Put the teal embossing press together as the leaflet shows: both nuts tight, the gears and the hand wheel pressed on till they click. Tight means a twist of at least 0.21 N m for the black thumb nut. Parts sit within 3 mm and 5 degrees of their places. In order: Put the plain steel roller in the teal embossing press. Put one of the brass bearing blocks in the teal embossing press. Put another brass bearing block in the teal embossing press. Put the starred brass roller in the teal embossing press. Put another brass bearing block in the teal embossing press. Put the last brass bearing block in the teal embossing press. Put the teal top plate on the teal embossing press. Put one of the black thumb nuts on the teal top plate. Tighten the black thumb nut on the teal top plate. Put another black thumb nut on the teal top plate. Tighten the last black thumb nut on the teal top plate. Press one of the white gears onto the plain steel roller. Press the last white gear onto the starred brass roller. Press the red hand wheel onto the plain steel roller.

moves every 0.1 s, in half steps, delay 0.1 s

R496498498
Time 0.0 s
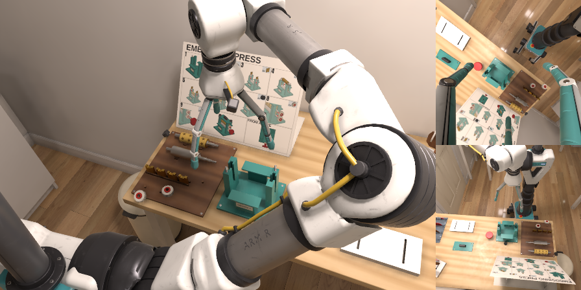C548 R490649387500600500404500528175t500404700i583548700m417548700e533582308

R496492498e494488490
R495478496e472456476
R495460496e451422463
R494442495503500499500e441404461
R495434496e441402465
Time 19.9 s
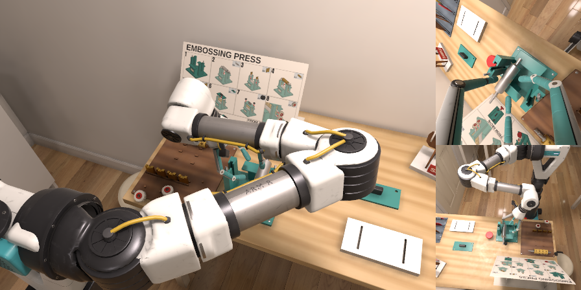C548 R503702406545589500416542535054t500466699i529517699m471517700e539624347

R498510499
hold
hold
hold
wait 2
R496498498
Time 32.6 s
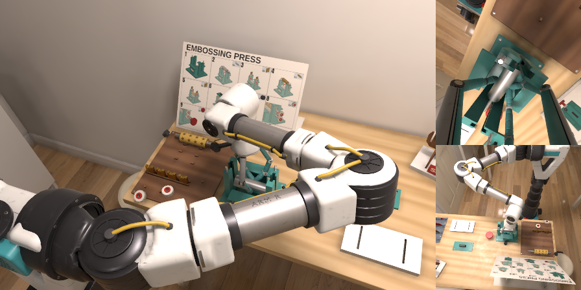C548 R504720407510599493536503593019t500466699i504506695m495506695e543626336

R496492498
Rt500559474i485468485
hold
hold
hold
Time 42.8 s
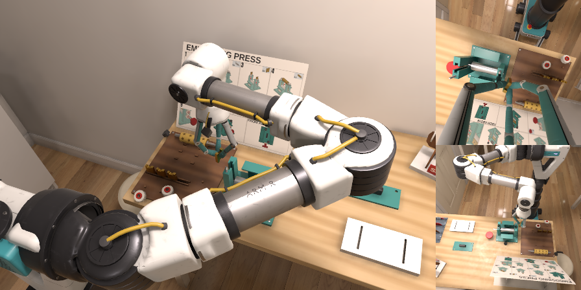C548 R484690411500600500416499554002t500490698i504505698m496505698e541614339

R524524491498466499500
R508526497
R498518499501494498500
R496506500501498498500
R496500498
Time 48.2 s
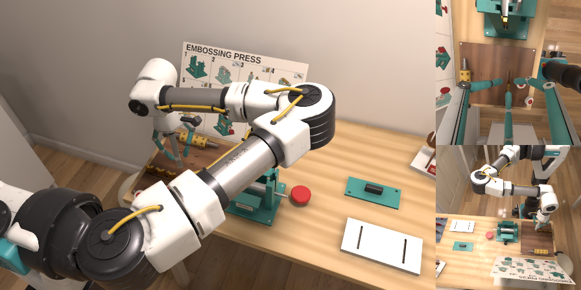C548 R447707421501600499436500423030t500479699i519511699m482511700e523621373

R451562510502438501500
R474552503502464501500
R488536501502484501500
R498518499
hold
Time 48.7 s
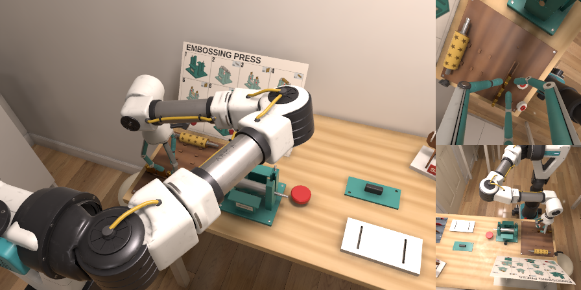C548 R441718423500600500460500408030t500479699i519511699m482511700e519627378

hold
hold
R498510499
R498522499
R498532499
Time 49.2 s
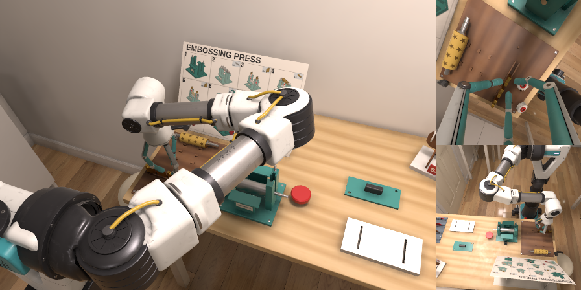C548 R442720423500600500460500408030t500479699i519511699m482511700e519628378

R498534499
R497532496
R497528496
R498516499500500500500
hold
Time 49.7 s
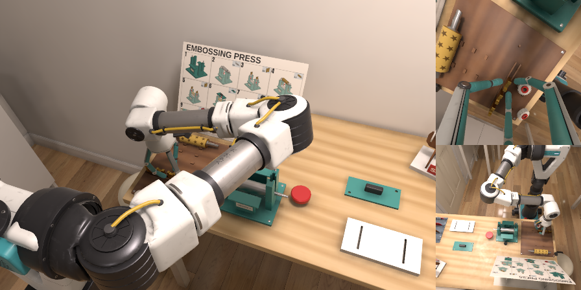C548 R442726422500600500460500408030t500479699i519511699m482511700e518632378

hold
R496500498
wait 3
Rt500502500i498499500m503498500
Rt500508500i493496500m508495500
Rt500511500i490494500m510494500
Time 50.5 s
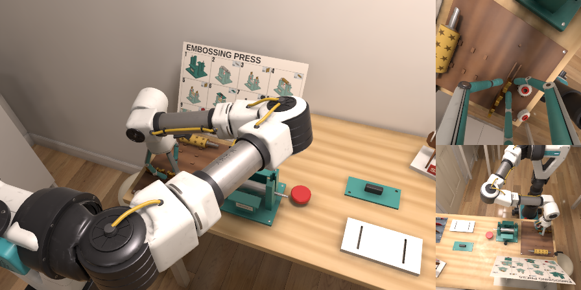C548 R441727422500600500460500408024t500482699i516509699m485509700e518633378

Rt500504499i494497498m506496498
Rt500518493i477487490m524486489
Rt500532485i462478478m539477477
Rt500543477i456472469m544472469
Ri456472468m545472466
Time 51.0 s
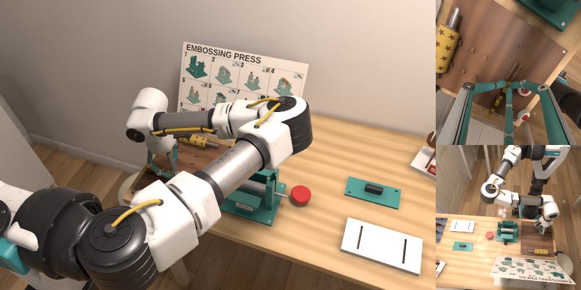C548 R441727422500600500460500408001t500490697i504505696m497505697e518633378

Rt500540479i456472468
Rt500540479i455471467m545470466
Rm546470465
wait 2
R498478499
R501456498500504500500
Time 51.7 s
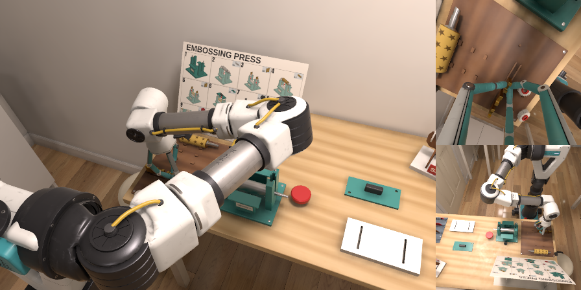C548 R441727422500600500460500408001t500491697i504505696m497505697e518632378

R511424496500518500500e515454487
R525402490500536500500e529440472
R548390483500550500500
R572390474500558500500
R592398469498562499500
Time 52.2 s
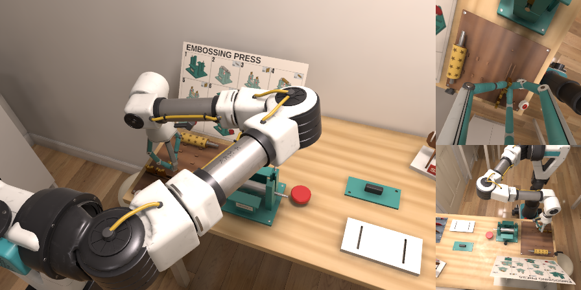C548 R447709421500600501441500419001t500491697i504505696m497505697e525621370

R604408463498564499500
R611416462498564499500
R616424460498564499500e558468382
R619430459498564499500e550472380
R622434458498564499500e544482379
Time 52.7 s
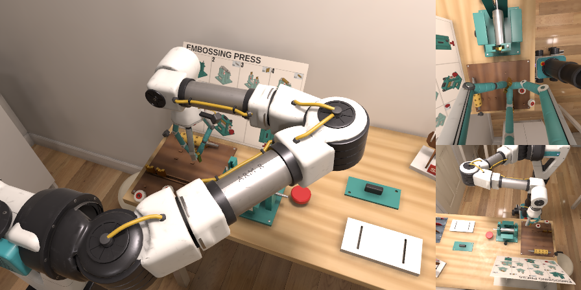C548 R471691413500600500411500455001t500491697i504505696m497505697e538613347

R624442459498562499500e536492382
R626448458498562499500
R627460456499562497500
R624474457499562497500
R614502461499558497500
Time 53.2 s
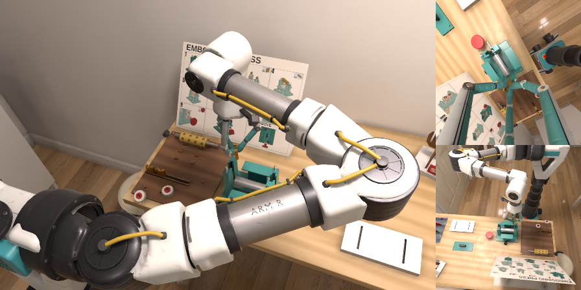C548 R499680403499600500400499501001t500491696i504505696m497505697e544613322

R597530468498552499500
R568556477498546499500
R540568486498540499500
R515562492501526498500e500516480
R504548497501514498500
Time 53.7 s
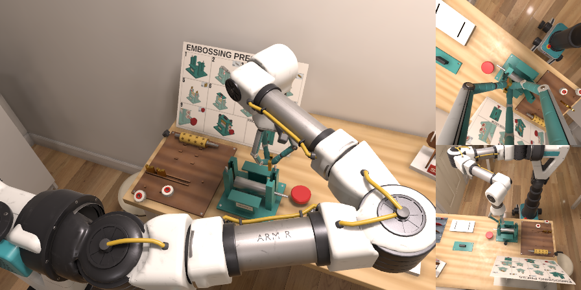C548 R516689398499600499407500536001t500491696i504505696m497505697e545619311

R498528499
R496512498
hold
hold
hold
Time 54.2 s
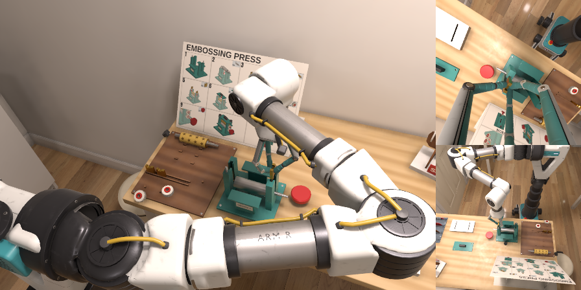C548 R516694398500600500408500540001t500491696i504505696m497505697e546620311

hold
R496498500
R496502500
R496506500
R498510499
R498510499
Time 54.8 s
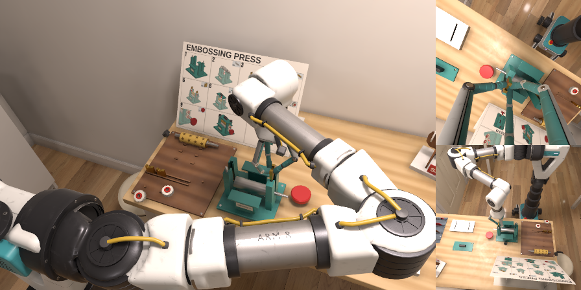C548 R516695398500600500408500540001t500491696i504505696m497505697e546620311

R498510499
R496510498
R496510498
R496510498
R496510498
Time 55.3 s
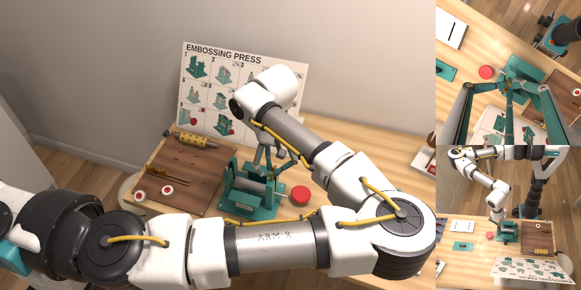C548 R516698398500600500408500540001t500491696i503505696m497505697e546621311

R496508498
R496508498
R498506499
hold
hold
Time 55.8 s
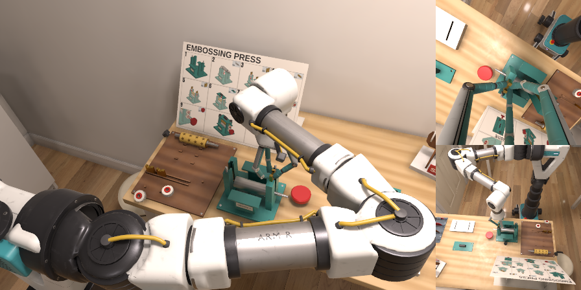C548 R516700398500600500408500540001t500491696i503505696m497505697e546622311

hold
R496498498t500531485i465477477m536476476
Rt500511496i487492494m513491494
Rt500499500i500500501m500500501
Rt500499500i501501500m499501500
Rt500499500i501501500m499501500
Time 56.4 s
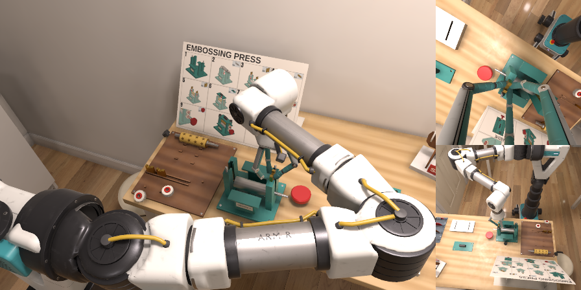C548 R516701398500600500408500540006t500488697i505506697m495506698e546622311

Rt500499499i501500499m499500499
Rt500497499i502501499m498501499
Rt500496500i504502500m496502500
Rt500496502i507502502m492503501
Ri507502502m492502502
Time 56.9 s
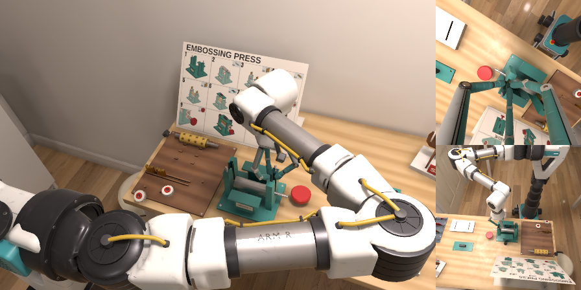C548 R516700398500600500408500540015t500484697i510509697m491508697e546622311

Rm492502502
Ri504501501m494502502
hold
Ri501500501m495502502
Rm495502502
